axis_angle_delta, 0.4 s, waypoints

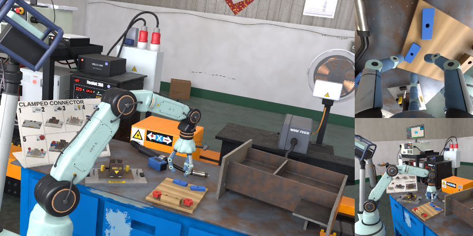R 466 -262 983, 0 0 -100, -99 11 0, 51, tips 0 -34 147, 29 17 147, -29 17 147. Base. Camera -982 -718 1624, 91 32 -26, 36 -92 13

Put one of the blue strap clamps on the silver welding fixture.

position: -0.1 0.1 -5.5; rotation: -0.02 -0.02 1.00 1.1; gripper: 5.1; thumb: 0.0 0.0 0.0; index: 0.0 0.0 0.0; middle: 0.0 0.0 0.0
base: 0.0 0.0 0.0
